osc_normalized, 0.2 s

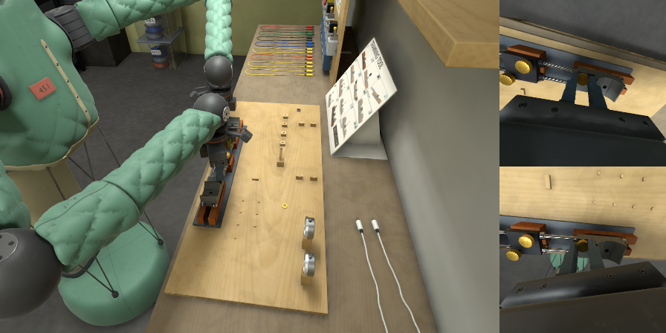R 663 -107 100, 1 -2 -100, 33 -94 2, 20. L 628 123 98, 0 1 -100, -3 100 1, 21. Base. Camera 866 -743 720, -13 73 -67, 99 15 -3

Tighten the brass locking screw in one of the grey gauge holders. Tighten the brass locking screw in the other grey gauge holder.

[0.001, 0.004, 0.000, 0.004, -0.008, -0.664, 0.80, 0.000, -0.002, 0.001, -0.004, 0.009, -0.649, 0.80, 0.000, 0.000, 0.000]
